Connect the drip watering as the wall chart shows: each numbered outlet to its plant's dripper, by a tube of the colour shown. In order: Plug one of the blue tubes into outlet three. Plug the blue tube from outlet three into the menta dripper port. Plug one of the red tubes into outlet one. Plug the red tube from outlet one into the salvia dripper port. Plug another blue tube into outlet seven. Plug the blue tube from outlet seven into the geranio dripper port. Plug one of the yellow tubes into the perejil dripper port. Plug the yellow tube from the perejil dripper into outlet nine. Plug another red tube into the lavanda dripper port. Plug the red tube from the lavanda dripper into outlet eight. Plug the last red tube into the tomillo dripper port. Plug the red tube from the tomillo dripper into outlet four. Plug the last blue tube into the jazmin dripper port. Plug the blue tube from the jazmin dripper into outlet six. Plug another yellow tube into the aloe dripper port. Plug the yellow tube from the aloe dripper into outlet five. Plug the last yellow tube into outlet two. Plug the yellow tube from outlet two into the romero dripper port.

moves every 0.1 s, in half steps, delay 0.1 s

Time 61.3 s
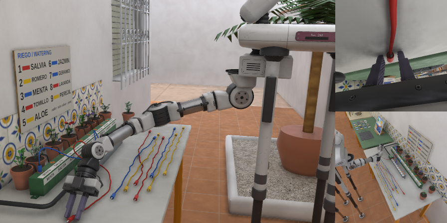C514 R425648485482571431597500475026e491590594

R500500500
hold
hold
hold
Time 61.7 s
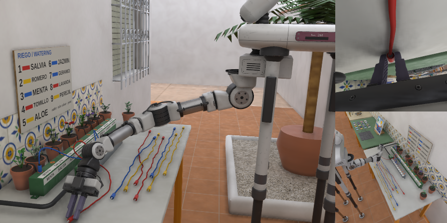C514 R425648485482571431597500475013e491590595

hold
hold
R501474504504494499500
R501448509509490499500e490460499
R503430515516484499500e487442492
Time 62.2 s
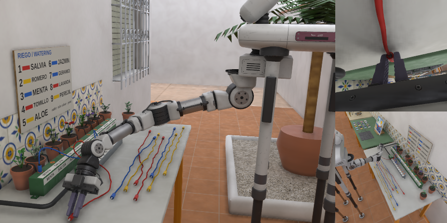C514 R425642486485573433598500478012e490586595

R507428522522478497500
R510428529524474496500
R516430538527472497500
R520434544527472497500
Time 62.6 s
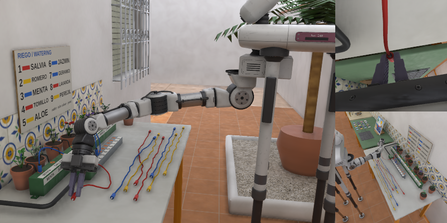C514 R428625493499585447600501499012e489574592

R521438549526472499500
R515444555526474502500e499446503
R507448560526474502500e502448499
R500452565527472504500e502454492
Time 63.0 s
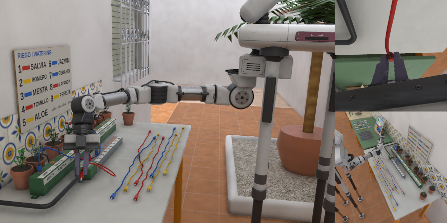C514 R431614504506592462599501517012e488563592

R496458565527472504500e506462494
R491462569526472507500e504466499
R487466571524474508500e502468503
R483470572524474508500e505468504
